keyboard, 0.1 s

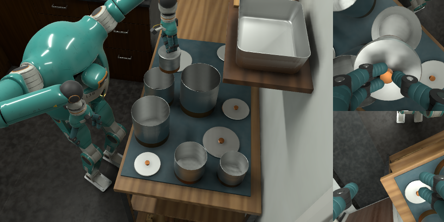R -295 937 617, 0 100 0, 54 0 84, 82, tips 0 -50 146, 12 49 147, -12 49 147. L 12 871 1021, 3 100 -3, -49 4 87, 7, tips 0 13 144, 12 -9 146, -12 -13 146. Base. Camera 2051, 0 79 61, 100 0 0

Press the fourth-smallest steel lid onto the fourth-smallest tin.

L> x7
